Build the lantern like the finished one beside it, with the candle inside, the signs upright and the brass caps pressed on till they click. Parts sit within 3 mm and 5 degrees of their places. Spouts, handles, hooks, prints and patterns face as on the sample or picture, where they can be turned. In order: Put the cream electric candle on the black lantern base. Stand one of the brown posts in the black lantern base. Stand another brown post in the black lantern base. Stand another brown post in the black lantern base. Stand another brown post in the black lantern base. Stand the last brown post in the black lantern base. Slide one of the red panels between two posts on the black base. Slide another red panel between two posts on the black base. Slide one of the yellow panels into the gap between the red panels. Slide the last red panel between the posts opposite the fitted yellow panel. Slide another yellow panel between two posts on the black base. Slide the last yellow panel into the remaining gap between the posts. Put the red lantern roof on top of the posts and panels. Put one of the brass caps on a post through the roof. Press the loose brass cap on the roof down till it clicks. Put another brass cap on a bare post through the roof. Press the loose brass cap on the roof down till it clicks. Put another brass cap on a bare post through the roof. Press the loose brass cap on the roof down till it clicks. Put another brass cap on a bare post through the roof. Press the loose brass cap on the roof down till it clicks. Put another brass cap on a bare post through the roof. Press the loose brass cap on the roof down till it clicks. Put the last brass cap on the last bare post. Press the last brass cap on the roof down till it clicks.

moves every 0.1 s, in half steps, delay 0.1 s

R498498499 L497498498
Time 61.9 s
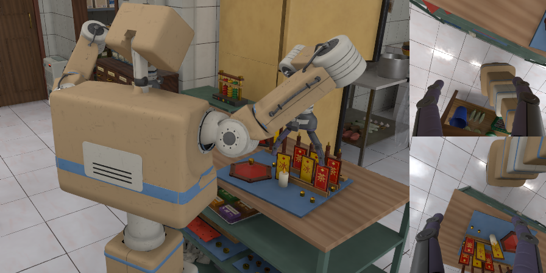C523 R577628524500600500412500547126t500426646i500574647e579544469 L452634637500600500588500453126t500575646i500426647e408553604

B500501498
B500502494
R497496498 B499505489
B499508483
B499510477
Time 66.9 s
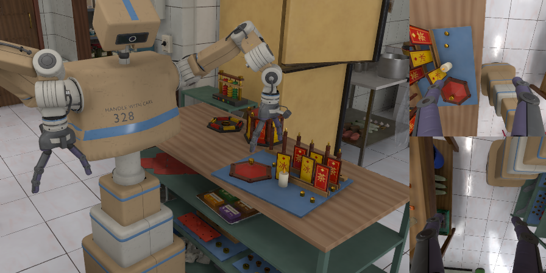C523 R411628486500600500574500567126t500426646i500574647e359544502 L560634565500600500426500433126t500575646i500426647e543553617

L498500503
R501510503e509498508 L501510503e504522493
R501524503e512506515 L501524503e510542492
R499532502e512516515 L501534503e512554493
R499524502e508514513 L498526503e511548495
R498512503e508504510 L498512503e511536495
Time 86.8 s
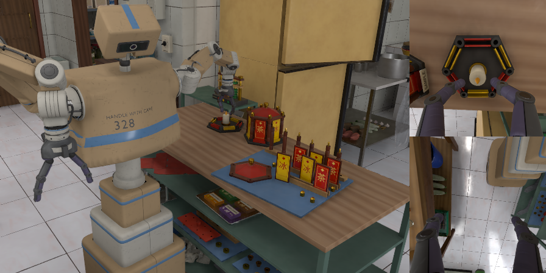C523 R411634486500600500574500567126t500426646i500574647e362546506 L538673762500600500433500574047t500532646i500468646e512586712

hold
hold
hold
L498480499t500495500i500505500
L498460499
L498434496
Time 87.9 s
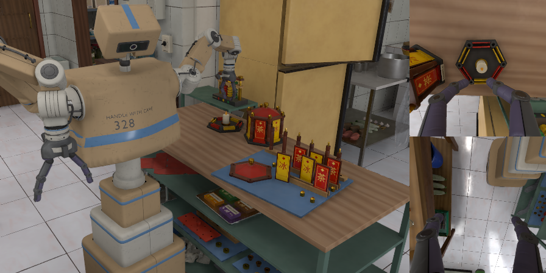C523 R411634486500600500574500567126t500426646i500574647e362546506 L539651757501600501434500575031t500524646i500477646e509570707

L533480411501510496500t500502502i500496502
L537492402502512494500t500508503
L537496397502512494500
L537498397501512496500
L539498398501512496500t500501500
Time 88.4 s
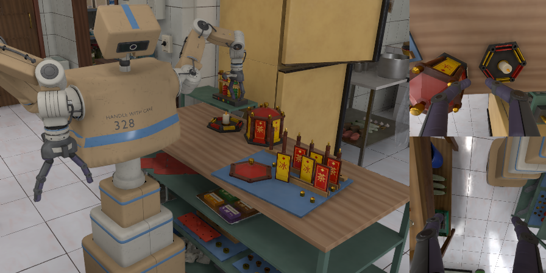C523 R411634486500600500574500567126t500426646i500574647e362546506 L549647733505600503442500581027t500523646i500479647e499561705

L540500397501512496500i500499500
L540500400501512496500
L544498402501512496500
L545498403501512496500
L549498401502512494500
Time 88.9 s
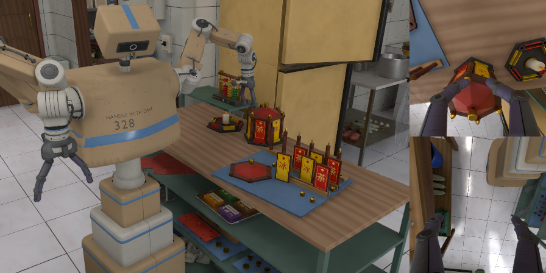C523 R411634486500600500574500567126t500426646i500574647e362546506 L561647706508600505451500587029t500523646i500477647e503560704

L552498405500512493500
L554498408499512494500
L555498410501512496500
L557498411502512494500
L560498413502512494500e569506455
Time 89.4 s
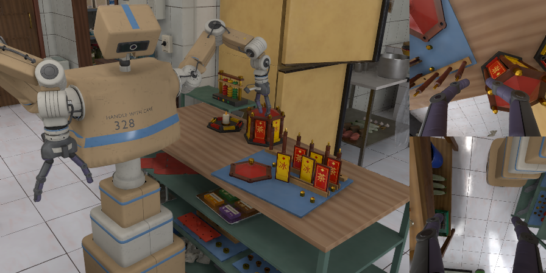C523 R411634486500600500574500567126t500426646i500574647e361546506 L576647680513599506461500592030t500523646i500477647e520561698

L563496412500512493500
L565496413500514493500
L567496415500514493500
L568498416499512494500
L568496416500512493500
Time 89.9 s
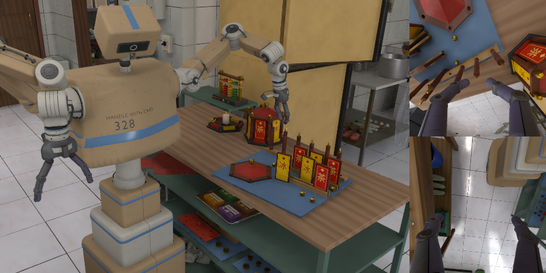C523 R411634486500600500574500567126t500426646i500574647e361546506 L594647657519598506472500596030t500523646i500477647e538563683

L569496414500512493500
L568496416500512493500
L565502421500512493500
L554508430500512493500
L534516456
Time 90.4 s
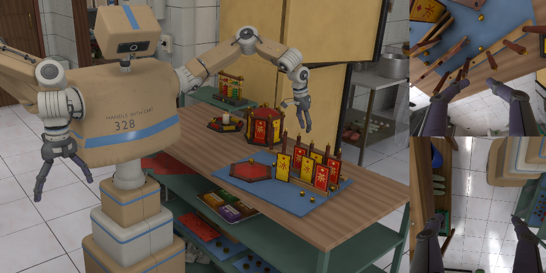C523 R411634486500600500574500567126t500426646i500574647e361546506 L613648635523597505482500598030t500523646i500477647e550563658

L514520483499504497500
L504512498
hold
hold
hold
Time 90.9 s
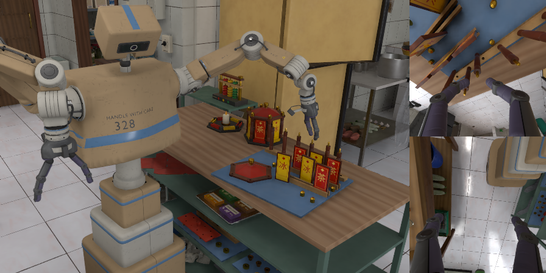C523 R411634486500600500574500567126t500426646i500574647e361546506 L618653629525597504486500599030t500523646i500477647e553566651

hold
L497496501
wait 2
L497510501
L497524501
L497536501
L497540501
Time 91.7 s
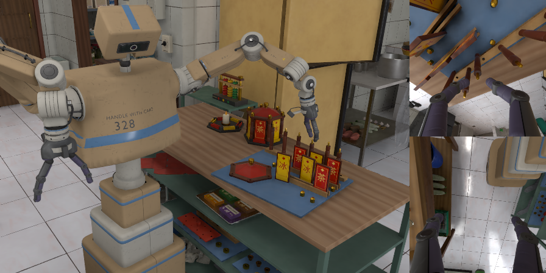C523 R411634486500600500574500567126t500426646i500574647e361546506 L618655629525597504486500599030t500523646i500477647e554568651

L497538501
L497528501
L499512502
L497502501
hold
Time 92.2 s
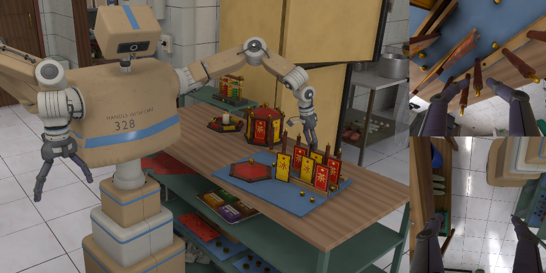C523 R411634486500600500574500567126t500426646i500574647e361546506 L618664629525597504486500599030t500523646i500477647e556572651

hold
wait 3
Lt500490500i500506500
hold
Lt500495500
Lt500496500i500506500
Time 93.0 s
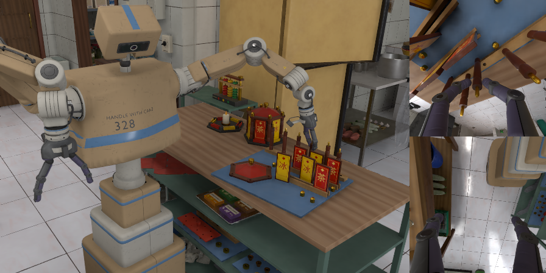C523 R411634486500600500574500567126t500426646i500574647e361546506 L618664628525597504486500599017t500515646i500481647e556572651

Lt500499500i500502500
Lt500491497i500512496
Lt500485493i500521490
Lt500480490i500528485
L497488501t500482491
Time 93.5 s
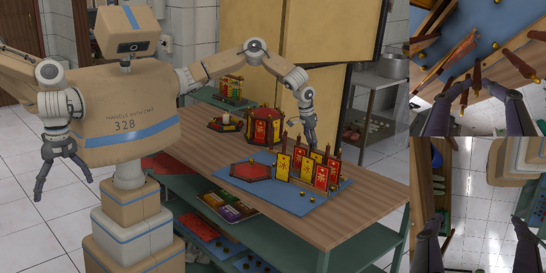C523 R411634486500600500574500567126t500426646i500574647e361546506 L618664628525597504486500599012t500513646i500484646e556572651

L497472501t500481491i500528486
L495450504
L487430508
L472430520
L451446537
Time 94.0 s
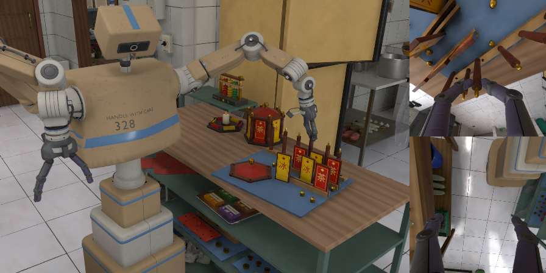C523 R411634486500600500574500567126t500426646i500574647e361546506 L617653629526597503486500599011t500513645i500485646e554567653

L431468553e465472575
L419486564e462486590
L412496567e457500597
L412498567e453510592
L412498567502500501500e446510584
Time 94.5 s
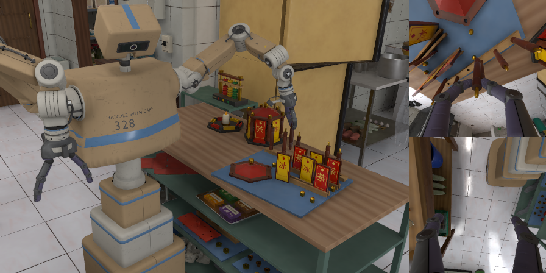C523 R411634486500600500574500567126t500426646i500574647e361546506 L597648644526596503486501599011t500513645i500485646e543562675

L410498567e437502576
L408498569
L410496570
L410498570
L412498571
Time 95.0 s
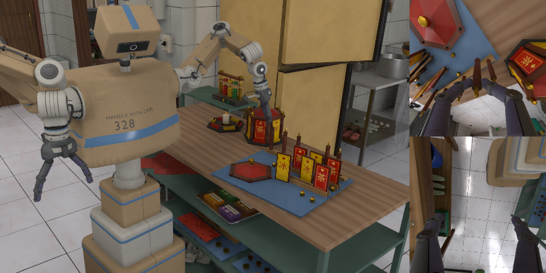C523 R411634486500600500574500567126t500426646i500574647e361546506 L574648662527596503486500599011t500513645i500485646e524563696

L420496574e400504546
L426496578e398520545
L435498579e399526536
L444498580e407546534
L452496583e425592544
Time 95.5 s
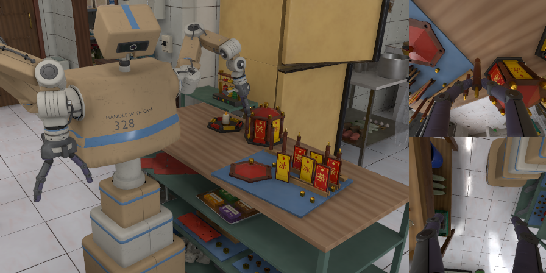C523 R411634486500600500574500567126t500426646i500574647e361546506 L554648682526596503486500599011t500513645i500485646e496566708

L468498563e461590534
L487500527e492540512
L498498506e506506502
hold
hold
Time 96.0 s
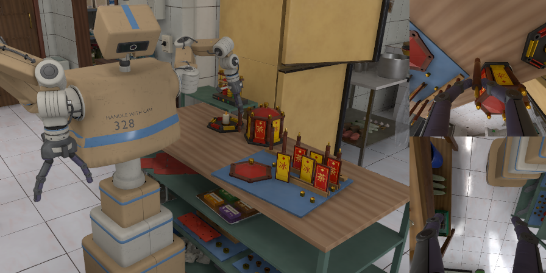C523 R411634486500600500574500567126t500426646i500574647e362546506 L549648692526597503486500599011t500513645i500485646e485581714

hold
hold
L499496502
hold
L499498502
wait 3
L498496513499496504500
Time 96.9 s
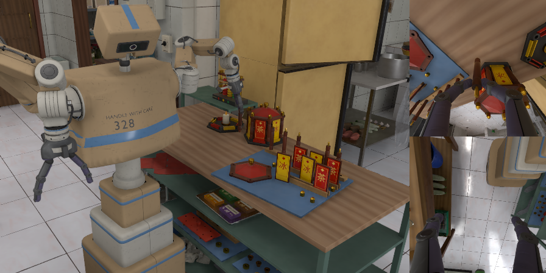C523 R411634486500600500574500567126t500426646i500574647e362546506 L549648692526597504486500599011t500513645i500485646e486580714

L496496531498492511500
L495494554496486517500
L492492577494480520500
L488492590494478520500e512458486
L490496594496478517500e519448479
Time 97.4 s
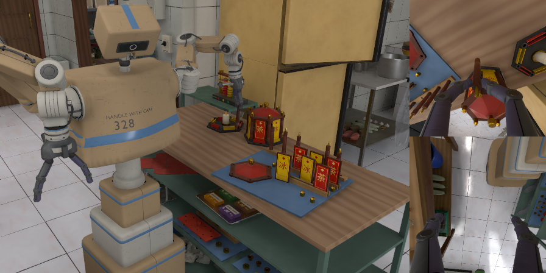C523 R411634486500600500574500567126t500426646i500574647e362546506 L548647703514599502476501597011t500513645i500485646e488576713

L498498597498478511500e529444474
L506500595501480506500e539452473
L512502597504480501500e543472483
L518506596505482496500e542500494
L521510598507482490500
